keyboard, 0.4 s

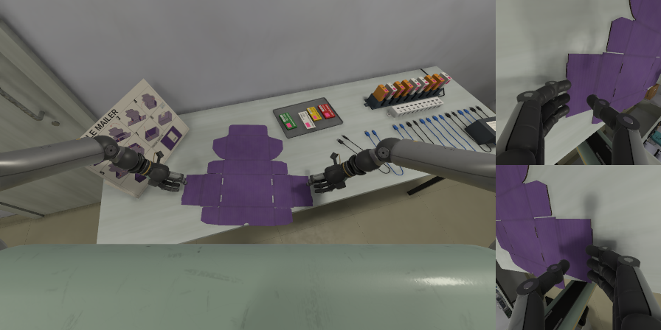R 277 750 333, -53 85 0, 85 53 -1, 26, tips 0 -23 145, 23 20 146, 0 21 147, -23 21 146. L -287 749 339, 52 85 0, 85 -52 0, 25, tips 0 22 145, 23 -20 146, 0 -21 147, -23 -21 147. Base. Head 0 60. Camera 801, 0 87 50, 100 0 0

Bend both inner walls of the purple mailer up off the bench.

R> a1 f4 s1 l3 x1 thumb 0 2 -1 L> f4 j3 x1 thumb 0 -1 0 index 0 1 -1 middle 0 1 0 ring 0 1 0
